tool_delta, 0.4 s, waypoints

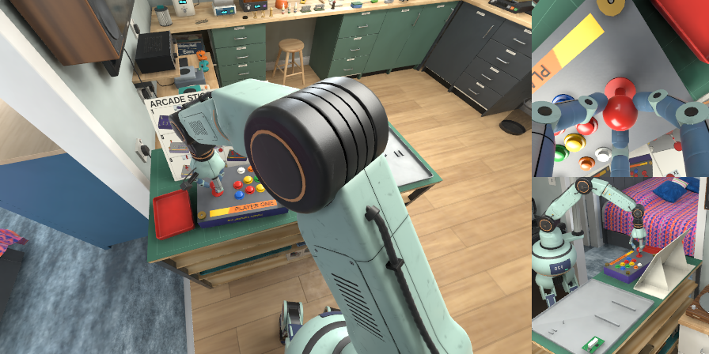R -167 563 355, -1 100 -1, -56 0 83, 29, tips 0 -22 146, 20 11 146, -19 11 146. Base. Camera 673, 0 83 56, 100 0 0

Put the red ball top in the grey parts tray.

R500500499500500389485t500507497i490494495m511494495
